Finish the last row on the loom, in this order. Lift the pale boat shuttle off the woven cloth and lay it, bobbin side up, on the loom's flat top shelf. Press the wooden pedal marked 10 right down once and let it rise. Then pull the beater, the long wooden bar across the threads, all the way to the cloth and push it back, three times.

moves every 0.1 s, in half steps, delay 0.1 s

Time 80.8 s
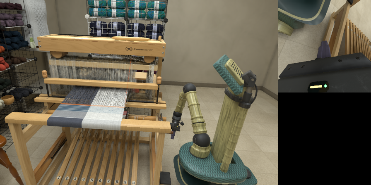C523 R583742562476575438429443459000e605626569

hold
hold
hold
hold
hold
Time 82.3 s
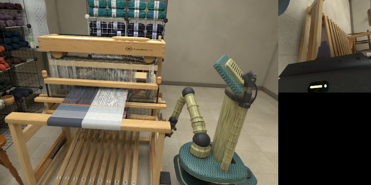C523 R554744553445551434444419484000e607638579

R406486471493502525500
R407488469496498524500
R410490462498496525500
R414494455501494528500
R424502452505492529500
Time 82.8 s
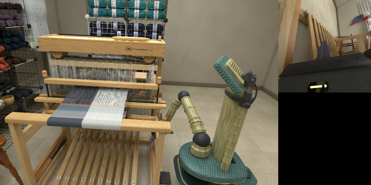C523 R529741544436533430465407488000e601649585

R435510450506490530500
R452514449508490530500e482568521
R465518454511492529500
R476518460516492527500
R483518464519492526500
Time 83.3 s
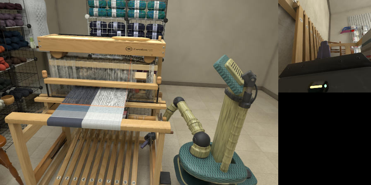C523 R514744531435521427493403478000e594665590

R490516473519492524500
R494514481522492522500
R495512485524492521500
R495512490525494519500
R496512494525494519500
